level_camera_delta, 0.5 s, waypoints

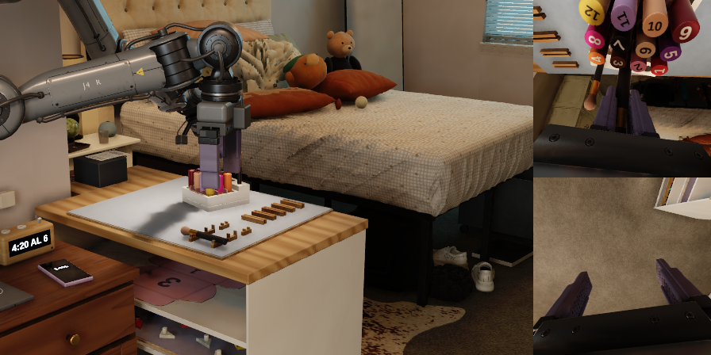R -72 343 1271, 0 100 0, 28 0 96, 94. L -112 517 2125, 46 82 34, -60 0 80, 20. Base. Camera 1460, 0 27 96, 100 0 0

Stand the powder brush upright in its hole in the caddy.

R500500500 L509502508500500500491 B500500500
